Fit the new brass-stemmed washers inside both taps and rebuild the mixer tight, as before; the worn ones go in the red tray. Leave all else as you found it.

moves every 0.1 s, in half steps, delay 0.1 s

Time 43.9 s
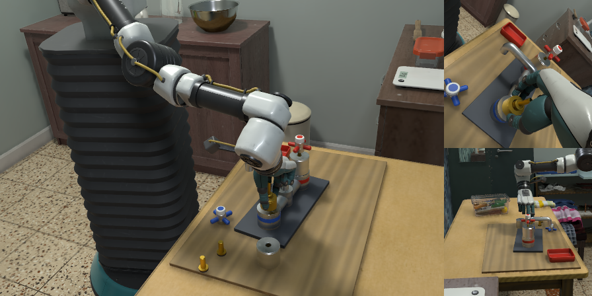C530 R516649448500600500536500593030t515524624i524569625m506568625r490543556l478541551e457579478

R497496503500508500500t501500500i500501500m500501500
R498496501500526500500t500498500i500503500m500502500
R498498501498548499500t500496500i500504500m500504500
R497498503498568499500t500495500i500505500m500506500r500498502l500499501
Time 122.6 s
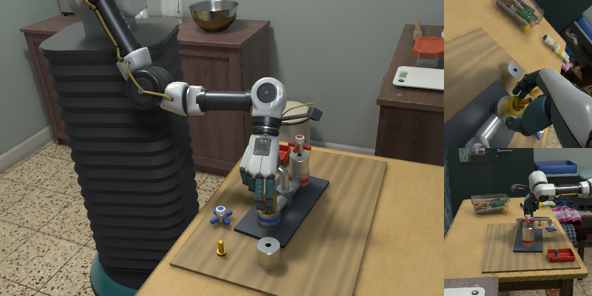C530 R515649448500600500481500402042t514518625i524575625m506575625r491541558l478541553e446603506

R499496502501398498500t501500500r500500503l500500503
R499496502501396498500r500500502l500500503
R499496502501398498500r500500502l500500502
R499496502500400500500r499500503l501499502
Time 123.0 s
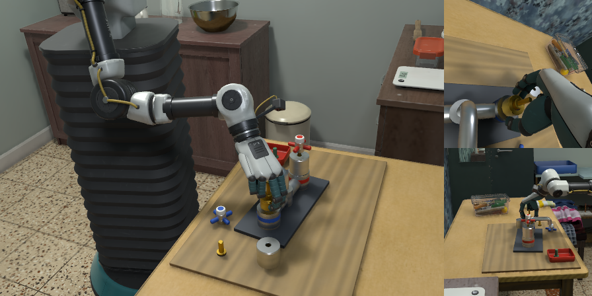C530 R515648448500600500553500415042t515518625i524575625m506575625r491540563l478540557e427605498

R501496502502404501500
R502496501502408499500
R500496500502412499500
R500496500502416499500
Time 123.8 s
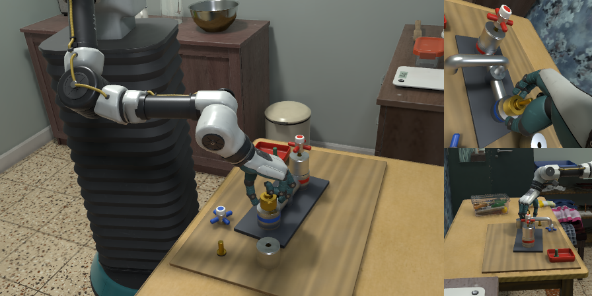C530 R515649448500600500596500529042t515518625i524575625m506575625r490540566l479539559e422590475

R502496501502410501500
R501494502502414501500
R501494504500426500500
R499494504500440500500
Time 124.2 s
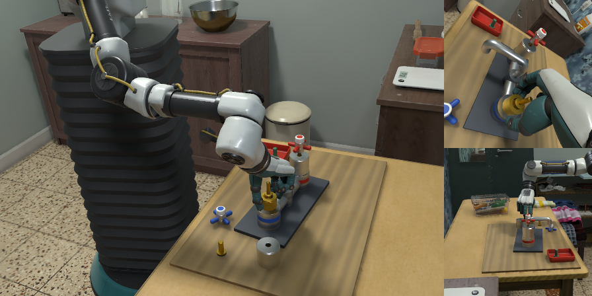C530 R516649448500600500561500579042t515518625i524575625m506575625r490540566l479539559e443585476

R498494506500464500500
hold
R493496502499498502500
hold
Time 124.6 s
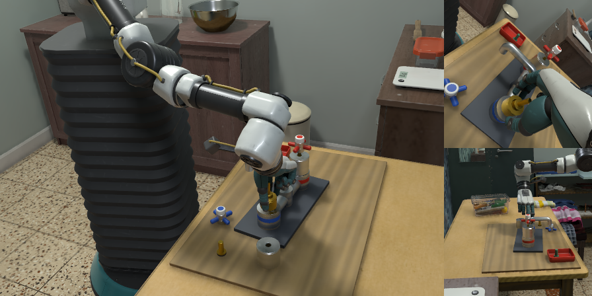C530 R516649448500600501536499593042t515518625i524575625m506575625r490540566l479539559e457579478

hold
hold
R499496504498500499500
Rt500506500i500495500m500495500
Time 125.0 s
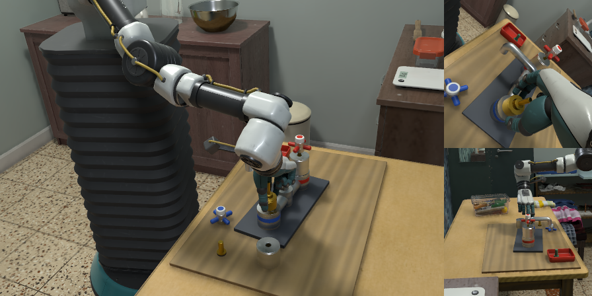C530 R516648448500600501536499593042t515518625i524575625m506575625r490540566l479539559e457578478

hold
Rt500506500i500495500m500495500
Rt500505500m500495500
Rt500500499i499500500m500495500
Rt500505498i499497499m500498499
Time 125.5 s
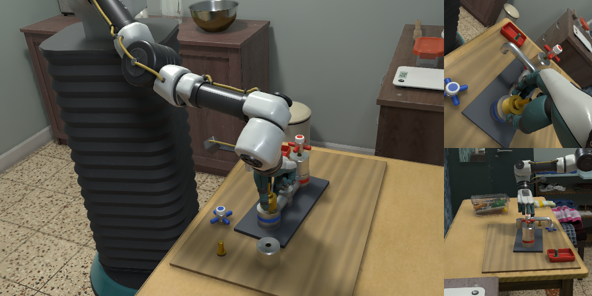C530 R516649448500600500536500593032t515523625i524571626m506569626r490540566l479539559e457579478

Rt500511498i499494499m500497498r500501498l500500498
Rt501512498m500496498r500500497l501500497
R497494503500504500500
R497496503500524500500r500500497l501501497
R497496503500546500500i499494499r500500497
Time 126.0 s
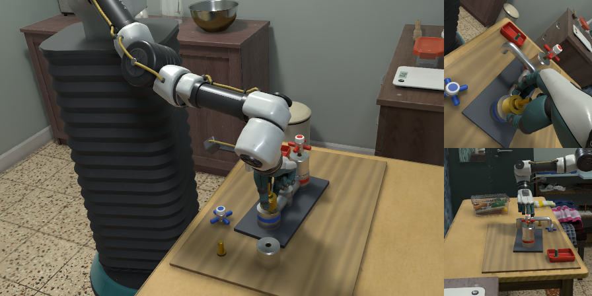C530 R516649448500600500537500593030t515524624i524571626m506569625r490540563l479539557e457579478

R495496503498564499500m500495498l500500498
R495496503498580499500t501512497i499493498m500494498r500501497l500500498
R497496503500590500500t501514497i499492498m500493498l500500498
R499496504501588498500r500501497l500501498
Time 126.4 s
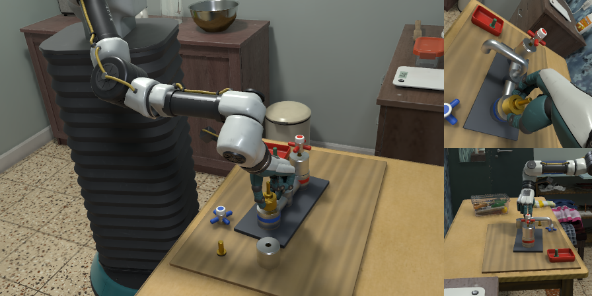C530 R516649448499600499572501569030t515525624i524570626m506569625r490540560l479540554e437587475

R499496504501582498500t503514497l500501498
R499496504501580498500r500501498
R499496504501582498500
R499496504498582499500
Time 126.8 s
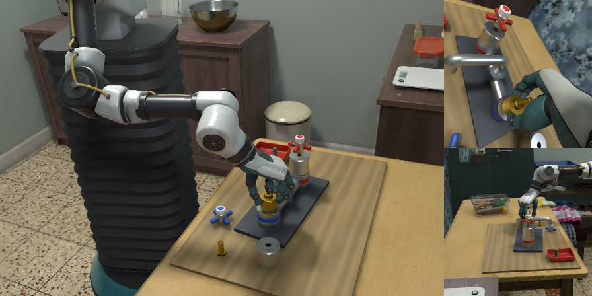C530 R515649448499600501599500515030t514525624i524570625m506569625r490541557l478541552e420591476

R499496504498586499500r500501499l500501499
R501496504498590499500
R501496502498596501500
R501496502499602502500
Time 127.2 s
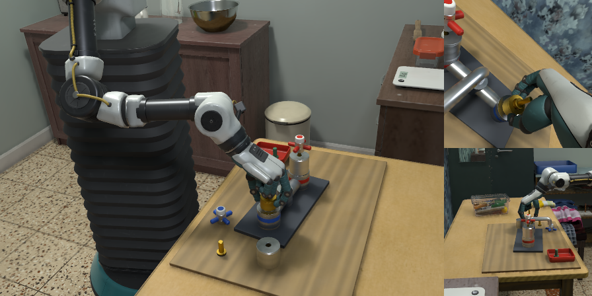C530 R515649448500600501590500456030t514525624i524570625m507569625r490542556l478542551e417599486

R501496502499606502500
R501496502498606501500
R501496502498606501500
R501496502499606502500
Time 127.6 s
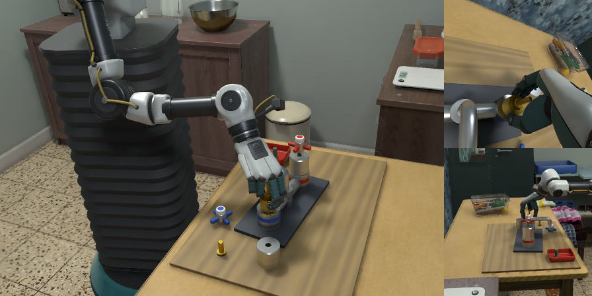C530 R515649448501600501536501407030t515525624i524570625m507569625r490542556l478542550e431606501

R501496502499606502500
R499496502499606502500
R499494502499606502500
R501494502499606504500
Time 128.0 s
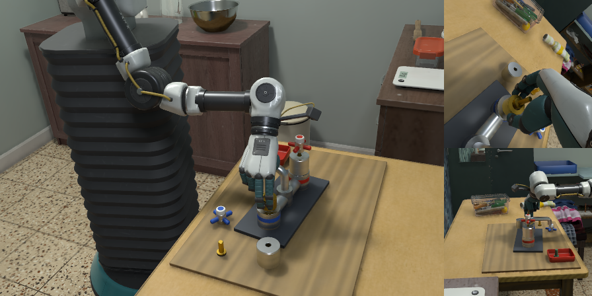C530 R515649448501600500463501407030t515524625i524570625m507569625r490542556l478542550e451601507

R499494502501596504500
R499494502501582502500
R498494501499554502500
Rt504514497m499493498
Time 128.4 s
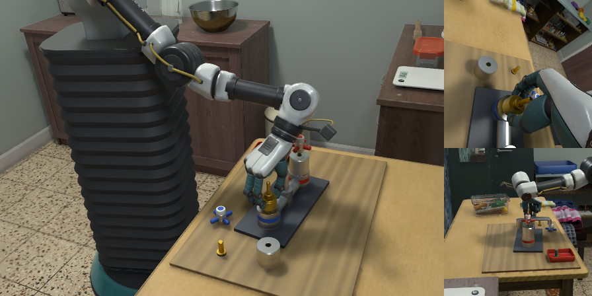C530 R516649448500600500412500452030t514525624i524570625m506569625r490542556l478542550e471586504

R498494501500504500500
hold
hold
R498494501499494502500t502509498i500496499m500496499
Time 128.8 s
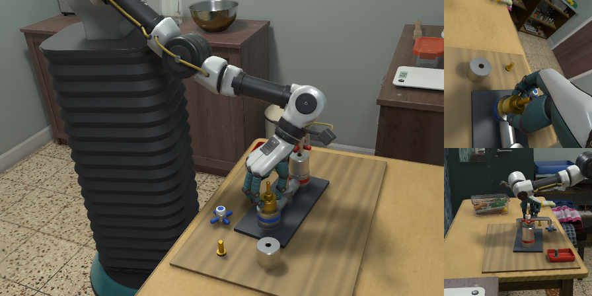C530 R516649448501600500408500461030t515524625i524570625m505568625r490542556l478542550e474583503

R498494501499484502500t500502500i500499500m500499500
R499494502500460500500t500498500i500502500m500502500
R499494502500436500500t500497500i500504500m500504500
R497496503500416500500t500494500i500506500m500506500r500499502l500499501
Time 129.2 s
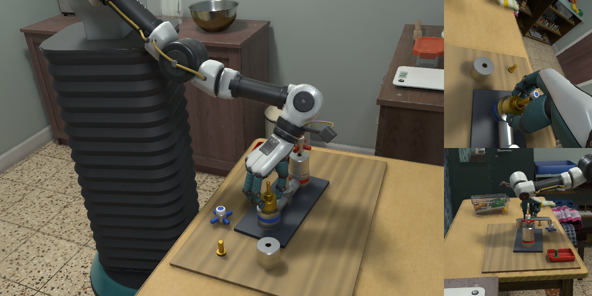C530 R516649448500600500414500449032t515523625i524571625m505569626r490542556l478542550e470587504

R497496503499404502500i500503500m501505500r500497503l501497503
R497496503500398500500t500498500m501503500r500498506l500499504
R499496502500398500500l501498504
R499496502500398500500r500500503l501499505
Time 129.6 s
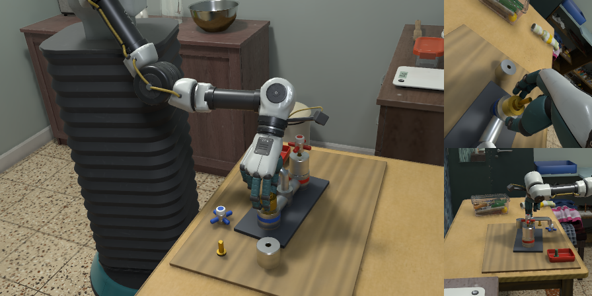C530 R515649448500600500463500407043t515518625i524575625m506576626r490540559l478540553e452601507

R499496502500398500500r500500502
R499496502501396498500r500500502l500501503
R499496502501396498500r500500502l500500502
R499496502501396498500r500500502
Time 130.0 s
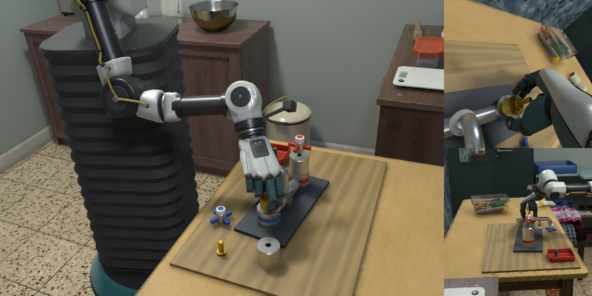C530 R515649448499600500536500407042t515518625i524575625m506576626r490540563l479539558e432606501

R499496502501398498500r500500502
R499496502501402498500
R499496502500408500500
R502496501502414501500
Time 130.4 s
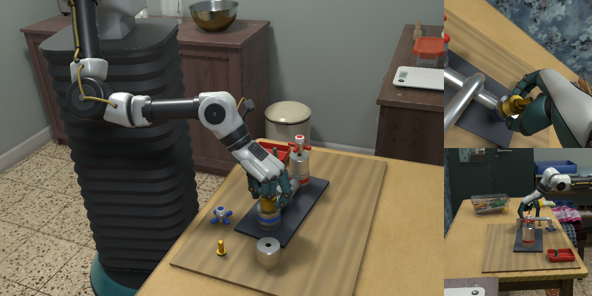C530 R515649448500600499589500455042t515518625i524575625m506576626r490540566l479539559e418600487

R502498501502416501500
R501496498502418499500
R500496500502418499500
R500494500502418501500
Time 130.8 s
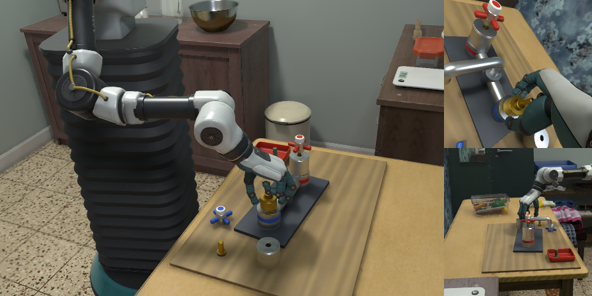C530 R515649448500600499599500515042t515518625i524575625m506576626r490540566l479539559e420591476

R500496500502414501500
R502496501500410500500
R501494502500416500500
R501494504500428500500
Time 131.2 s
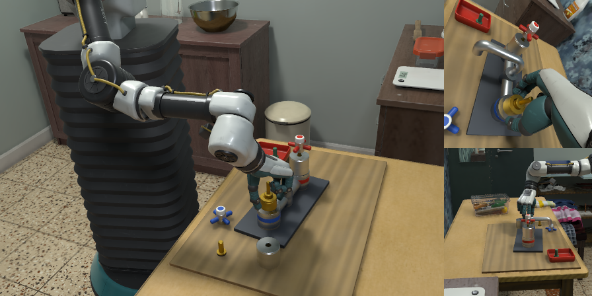C530 R515649448500600500572500569042t515518625i524575625m506576626r490540566l479539559e437587475

R499496504500440500500
R496494505499462502500
R496494505499484502500
R495496503
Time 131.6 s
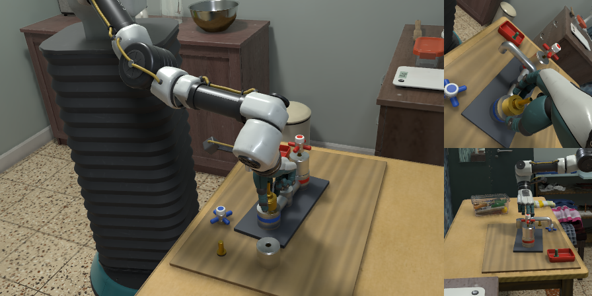C530 R516649448500600501537499593042t515518625i524575625m506576626r490540566l479539559e456579478

hold
hold
hold
hold
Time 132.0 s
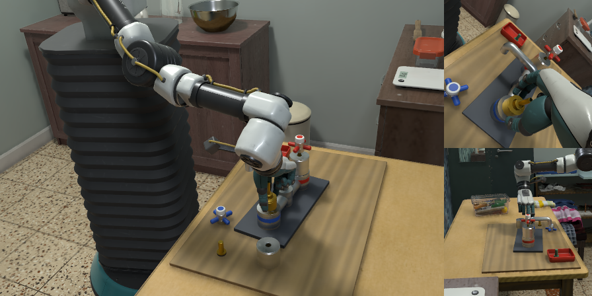C530 R516649448500600500536500593042t515518625i524575625m506576626r490540566l479539559e457578478

R496494505
hold
hold
R497496503
hold
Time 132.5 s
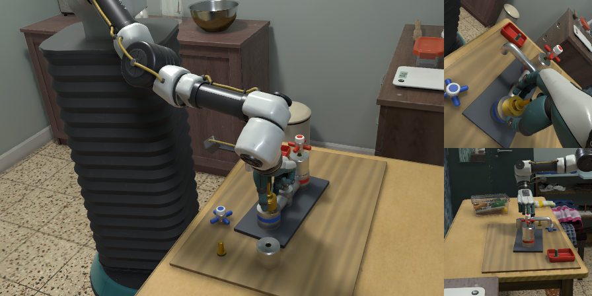C530 R516649448500600500536500593042t515518625i524575625m506576626r490540566l479539559e457579478

hold
Rt500506500i500495500m500494500
hold
Rt500506500i500495500m500494500
Rt500501500i500495500m500494500
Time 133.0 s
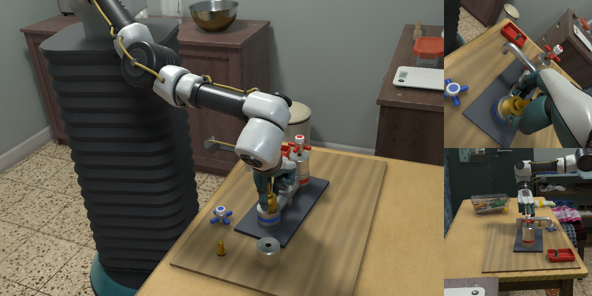C530 R516649448500600500536500593034t515522625i524571625m506571626r490540566l479539559e457579478

Ri500495500m500499499
Rt500505499i500499500m500498499
Rt501512497i499498499m500496498r500501498l500501499
Rt501516496i499496498m500494498r500500497l501500497
R497494503500512500500t501512498i499496499l501501497
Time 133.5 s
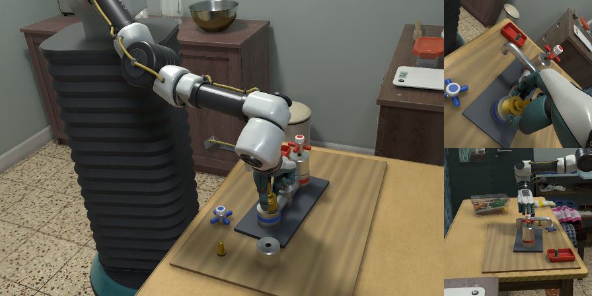C530 R516649448500600500536500593031t515523625i524569626m506570625r490540565l479539559e457579478

R497494503500536500500r500500497
R497496503498556499500r500500497l501500498
R497496503498574499500i499495499r500500497l500500498
R497496503501588498500t501513497i499494499m500493498r500500497l500500498
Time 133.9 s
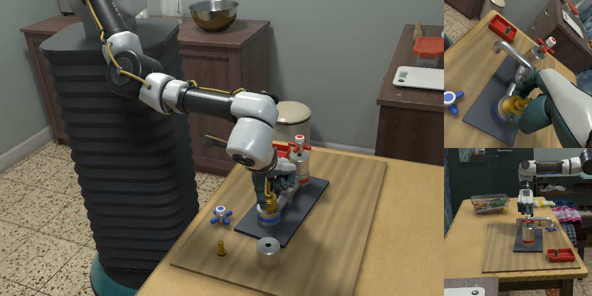C530 R516649448499600500556501583031t515524625i524569625m506570625r490540562l479540556e446584476

R497496503501588498500t501515496i499493498m500492497l500500498
R497496503501584498500r500501497l500501498
R499496504501582498500l500501498
R499496504498582499500
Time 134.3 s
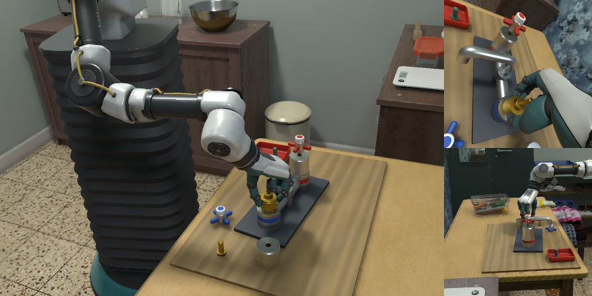C530 R515649448500600500593500536030t514525624i524569625m507570625r491540558l479540553e424589475

R499494504498582499500r499501499l500501499
R499496502498584499500
R499496502500586500500
R499494502500592500500t504514497r500502499l500501499
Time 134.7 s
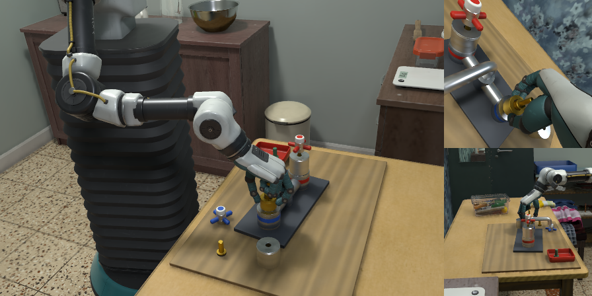C530 R515649449500600501598500478030t514525624i524569625m507571625r490541557l478541552e417596482

R499496502498600501500
R499496502498606501500
R499496502498606501500
R499496502499606502500
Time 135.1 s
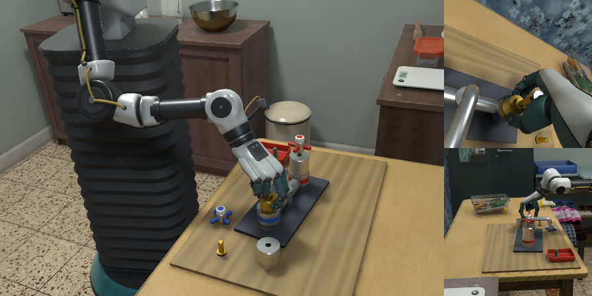C530 R515649448501600501561500421030t516525624i524570625m507571625r490543556l478542551e424605496

R499494502499606504500
R499494502499606504500t500513497
R499496502499604502500
R497494503499604502500
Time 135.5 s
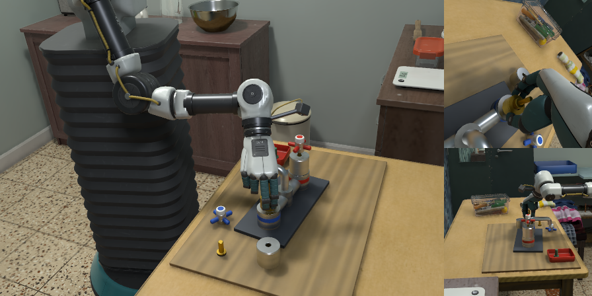C530 R515649448501600501489501401030t517525625i524569625m507570625r490543556l478542551e444604506

R497494503499604502500
R497494503499600502500
R498494501499588502500
R497494503499570502500
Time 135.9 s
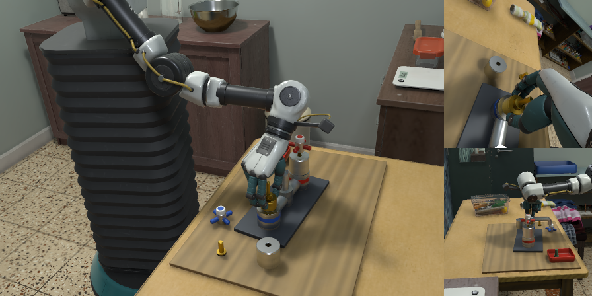C530 R516649448500600500425500434030t516524625i524569625m507570625r490543556l478542551e465593506

R497494503500536500500
R497494503500512500500
hold
hold
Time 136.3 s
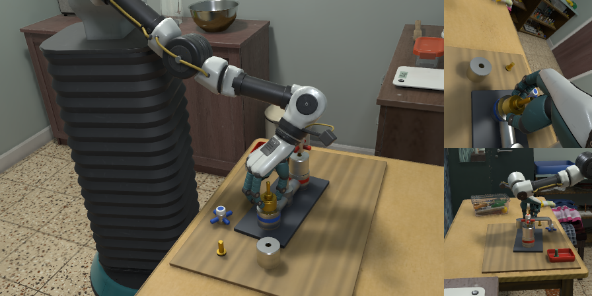C530 R516649448500600500408500461030t516524625i524569625m507570625r490543556l478542551e474583503

R497494503500494500500t500512497i499494499m499493498
R497494503500484500500t500505499i500498500m500497500
R497494503500460500500t500499500i500501500m500501500
R497496503498436499500t500497500i500503500m501503500
